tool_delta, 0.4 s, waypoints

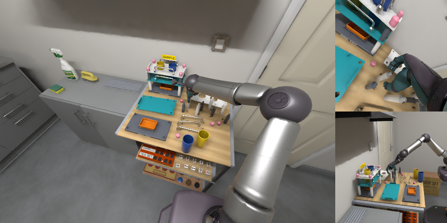R 142 574 628, 2 100 3, 29 -4 96, 41, tips 15 16 125, 24 73 126, 6 73 126, -10 40 66, -22 39 59. Base. Camera 1517, 0 75 66, 100 0 0

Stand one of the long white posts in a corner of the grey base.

R500500512500500500468t500518500i499485500m500486500r500500500l500500500 B500500500
